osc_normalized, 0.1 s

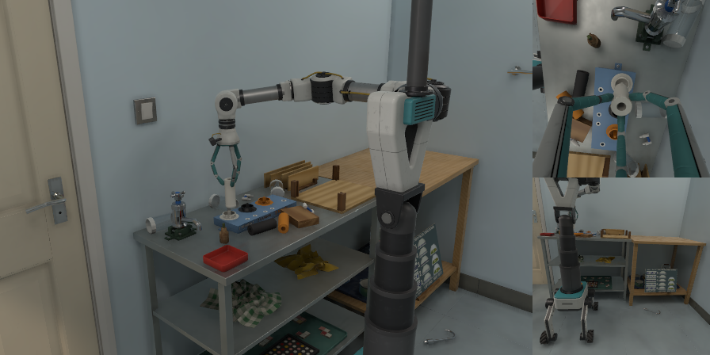R 615 120 977, 0 -1 -100, 93 -36 0, 33, tips 0 -22 198, 20 12 199, -20 12 199. Base. Camera -605 1180 1506, 67 -68 -30, -72 -69 -1

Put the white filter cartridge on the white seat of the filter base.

[0.000, 0.000, 0.000, 0.000, 0.000, 0.000, 0.79, 0.000, 0.000, 0.000, 0.000, 0.000, 0.000, 0.000, 0.000, 0.000, 0.000, 0.000, 0.000]
